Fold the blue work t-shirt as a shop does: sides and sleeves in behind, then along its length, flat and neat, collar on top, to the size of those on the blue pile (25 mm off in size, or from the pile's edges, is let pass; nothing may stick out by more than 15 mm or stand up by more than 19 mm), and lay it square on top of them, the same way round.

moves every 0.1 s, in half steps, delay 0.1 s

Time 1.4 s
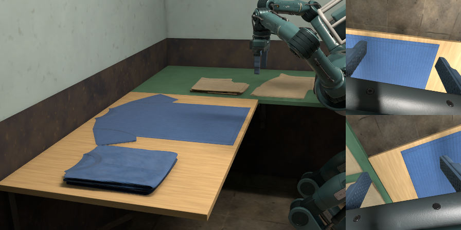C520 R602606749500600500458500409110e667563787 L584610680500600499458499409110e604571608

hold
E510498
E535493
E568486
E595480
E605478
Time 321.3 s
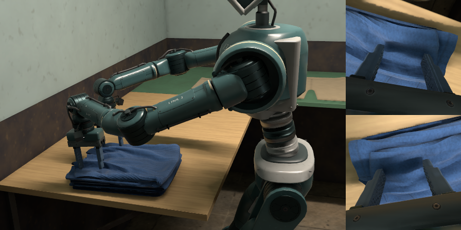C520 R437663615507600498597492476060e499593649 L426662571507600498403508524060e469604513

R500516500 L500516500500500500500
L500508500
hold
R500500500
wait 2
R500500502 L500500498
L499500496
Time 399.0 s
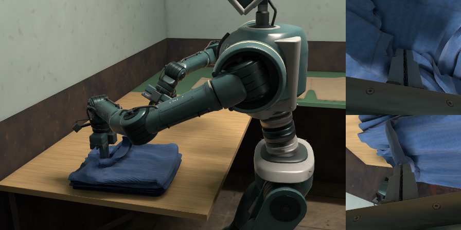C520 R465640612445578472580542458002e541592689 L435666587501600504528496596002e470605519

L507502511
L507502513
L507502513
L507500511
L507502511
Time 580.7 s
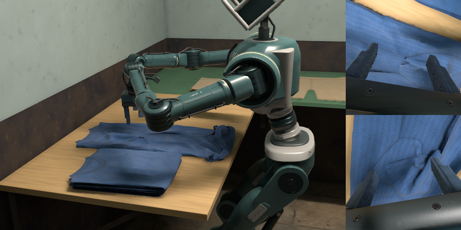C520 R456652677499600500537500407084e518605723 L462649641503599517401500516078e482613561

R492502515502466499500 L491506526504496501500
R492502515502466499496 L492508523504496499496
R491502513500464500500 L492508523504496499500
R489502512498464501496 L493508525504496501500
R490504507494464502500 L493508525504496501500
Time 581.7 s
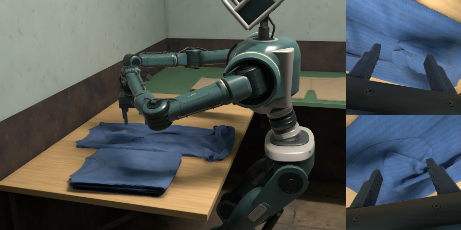C520 R451654683499599490586496449071e518605725 L457653654502597524400500509070e481616571

R491508505489466505500 L492510523504496499500
R491508507488466503497 L492510523504496499500
R491508505490466503500 L490510524504496501500
R490510503490466503497 L491512521504496501496
R490512503490466503500 L491512521504496501500
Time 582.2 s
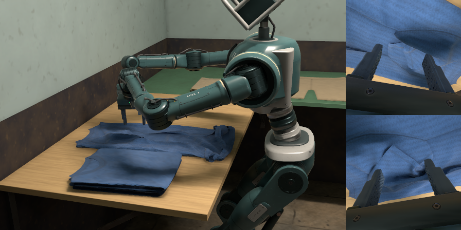C520 R449656684500598479598495479062e519607724 L455656660502596528400500505061e481617575

R491510505490466503500 L491512521504496499500
R492510502491468505500 L491510521504496499500
R492510502491470505496 L491510521504496501497
R492510502492472502500 L492510517
R494508502492476502500 L494510514502498499500
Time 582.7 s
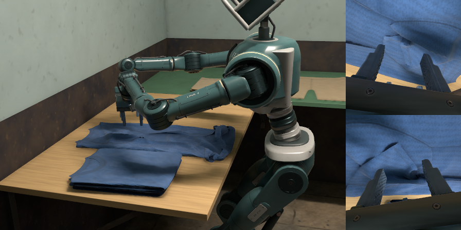C520 R447659685504596472600498506058e518608722 L453658665501595531400500502058e481619579

R496506501494480502500 L495508512502498499500
R497506503496482501500 L496506509
R496504499496486501500 L496504507502498501500
R498502499496490501497 L498504507502498499497
hold
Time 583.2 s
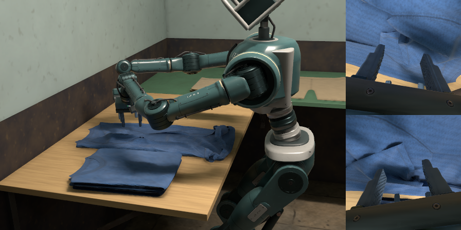C520 R446660685508594468597500523056e516608717 L452660668500595533400500500057e482620581

L501500502500500500500
R500502500
hold
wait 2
R502500499500502500500 L499496498
R504498499498502501500 L500494494498502501500
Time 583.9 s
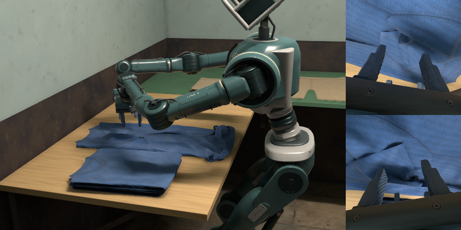C520 R446660685508594468597500524055e516609717 L452660668500595533400500500055e482619581

R505498496494504500500 L502490491
R509500493491506498497e507502517 L501486489498504501500
R510502491489508499500 L499482484498504501500
R509500489489510499500 L500482479496506501500
R511502487489510497500 L502480479496506499500
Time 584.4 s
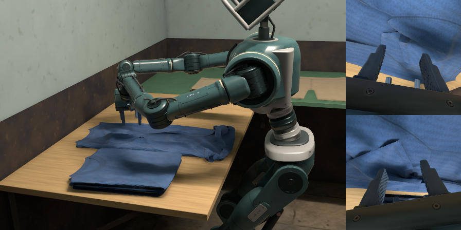C520 R447660684507592462598501519052e518610721 L452657665501595531400500503055e481618580

R513502486487510498500 L502480479496506499500
R513504486487510499500 L502482477
R510502483487510499496 L501484475496506501500
R510504483487510498500 L503486474496506501500
R510504483487510498500 L502488472496506499506
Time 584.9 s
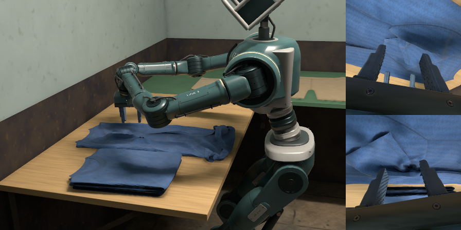C520 R450661680504587451600501510048e521614726 L452652659502596528400500508055e481616576

R510506483487510499500 L502490472496508499500e497486482
R509506481487510499500 L502492472494508500511
R509510479487508499500 L502494470494508502500
R507514475488508501496 L502494470496508501505
R506520471487510499500 L502494470496508499500
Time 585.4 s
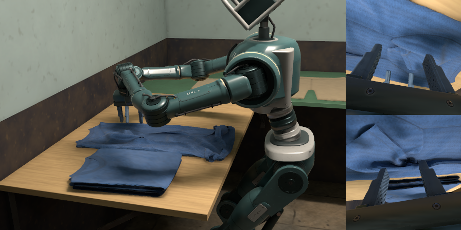C520 R453663675500581441600500500048e525620729 L453650652503597523401500515066e480613571

R504522470487510499500 L502494472496508499504
R502524470490506501500 L502496472496506501500
R500526471492504502500 L502496472496506501503
R499524473 L503498474496506501500
R498522480 L502498479496506501500
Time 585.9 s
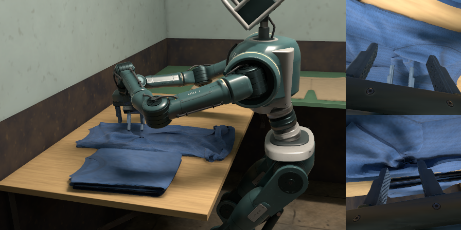C520 R454669666495574433600500493044e528627727 L454649643504598519402500522078e481612565

R498518486 L502500485
R499514490 L501500489498502499500
L500500494
R499502498
hold
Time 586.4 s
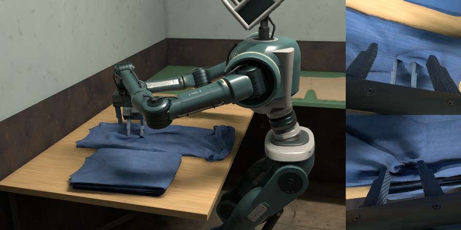C520 R453673663495574433600501493044e527629725 L454648640505598517403500524078e481612563

hold
R498500501499500498493
R498500499499500498486
R499500498
hold
hold
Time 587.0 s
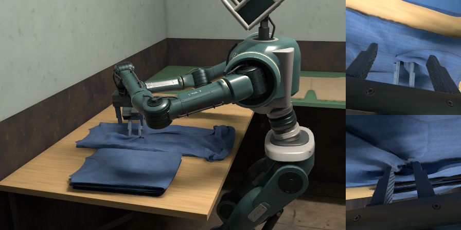C520 R453673663496574433600500493030e527628725 L454648640505598517403500524078e481612563

R500500500500500500492
hold
R500500500500500500492
hold
R500500500500500500494
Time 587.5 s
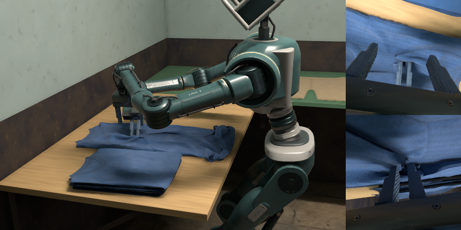C520 R453673663495574433600500493015e527628725 L454648640505598517403500524078e481612563

hold
hold
hold
R500500500500500500495
hold
hold
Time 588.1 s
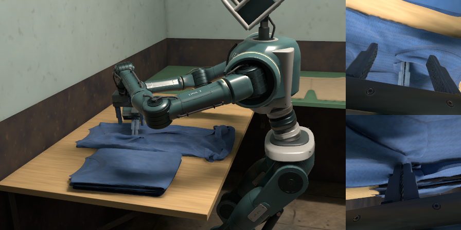C520 R453673663495574433600500493002e527628725 L454648640505598517403500524078e481612563

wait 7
R501498502
R502494506504498499500
R503490510506498500500
R505488511508498500500
R506488513508498500500
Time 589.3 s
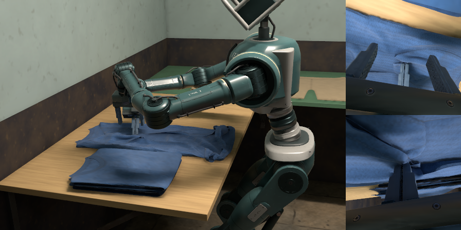C520 R454672664496576436600500494002e527627725 L454648640505598517403500524078e481612563

R504488513510496499500
R504494515510496499500
R506498515508494500500
R506500515508494500500
R506500513508492500500
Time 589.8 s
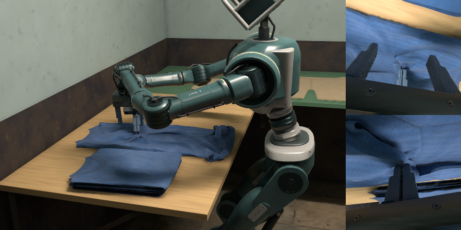C520 R455670668499582443600500499002e526624727 L454648640505598517403500524078e481612563

R504502513508492500500
R506504515508492500500
R506504513506494500500
R503504512506494500500e502490506
R503504510506494500500e497488503
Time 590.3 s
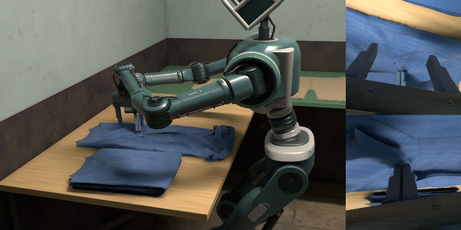C520 R456670672503586448600500505002e526622728 L454648640505598517403500524078e481612563

R502504508
hold
hold
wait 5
R501496498500498500500
R501492496502496499500
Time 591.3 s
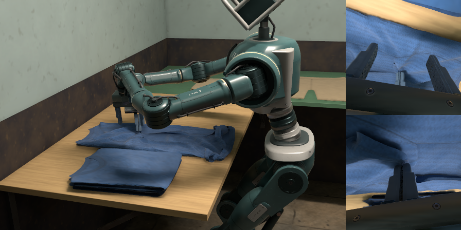C520 R457671673503586450600500507002e525621728 L454648640505598517403500524078e481612563

R499490496502492501500
R499488496502490501500
R499486496502490499500
R499486496502492499500
R499488496502492499500
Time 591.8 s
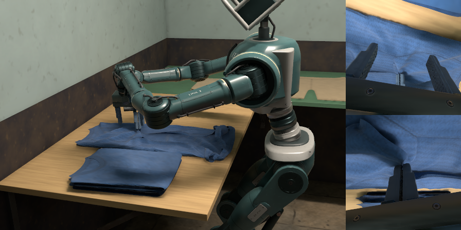C520 R457667672507587452599500515002e523619726 L454648640505598517403500524078e481612563

R499486496502490501500
R499488496502492501500
R499492496502494499500
hold
hold
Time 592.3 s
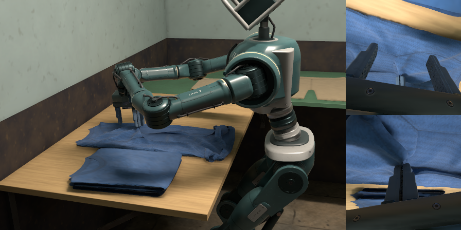C520 R456665671510588454598500521002e521617724 L454648640505598517403500524078e481612563

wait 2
R502500501
R506502500502498501500
R508504500502494501500
R511506501502494499500
R511508503502494499500
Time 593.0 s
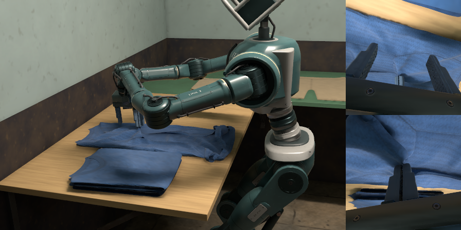C520 R457665671510589455597500523002e522617725 L454648640505598517403500524078e481612563

R511510503502492501500
R509512502502490501500
R507512504502492501500
R504514505504492501500
R502516506504492501500
